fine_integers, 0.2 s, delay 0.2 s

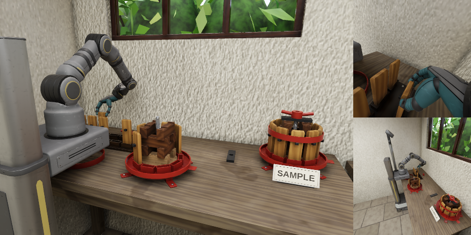R 417 127 142, -50 -1 -87, -2 100 0, 39, tips 13 13 104, 20 65 105, 5 65 105. Base. Camera -563 -678 444, 90 35 -26, 37 -93 0
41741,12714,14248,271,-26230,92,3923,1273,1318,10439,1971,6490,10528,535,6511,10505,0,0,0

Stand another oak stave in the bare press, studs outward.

41704,12634,15602,270,-26231,93,2423,1372,2722,10237,1906,5730,10439,522,5759,10318,1,-8,1
